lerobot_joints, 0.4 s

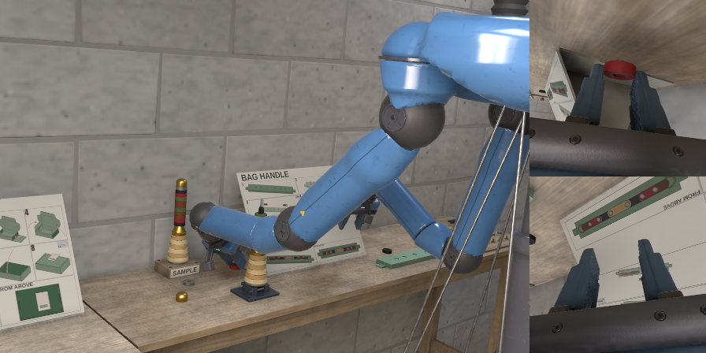R joints 3 7 117 -15 -90 22, 558 -302 127, 51 -29 -81, 50 87 0, 43. L joints -2 37 50 45 -76 -81, 679 39 41, 17 -69 -70, 97 24 0, 30. Torso joints 617. Base. Camera -514 1198 622, 68 -71 -20, -71 -70 8
{"right_j1.pos": 3.4, "right_j2.pos": 6.7, "right_j3.pos": 116.7, "right_j4.pos": -15.1, "right_j5.pos": -90.3, "right_j6.pos": 22.2, "right_grip.pos": 46, "left_j1.pos": -2.2, "left_j2.pos": 36.6, "left_j3.pos": 50.2, "left_j4.pos": 45.1, "left_j5.pos": -76.3, "left_j6.pos": -81.2, "left_grip.pos": 31, "t1.pos": 616.9, "forward.pos": 0.0, "left.pos": 0.0, "turn_left.pos": 0.0}

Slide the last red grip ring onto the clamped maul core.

{"right_j1.pos": 3.4, "right_j2.pos": 6.7, "right_j3.pos": 116.6, "right_j4.pos": -15.1, "right_j5.pos": -90.3, "right_j6.pos": 22.2, "right_grip.pos": 46, "left_j1.pos": 0.2, "left_j2.pos": 29.7, "left_j3.pos": 77.5, "left_j4.pos": 41.3, "left_j5.pos": -86.3, "left_j6.pos": -61.4, "left_grip.pos": 26, "t1.pos": 616.9, "forward.pos": 0.0, "left.pos": 0.1, "turn_left.pos": 0.0}
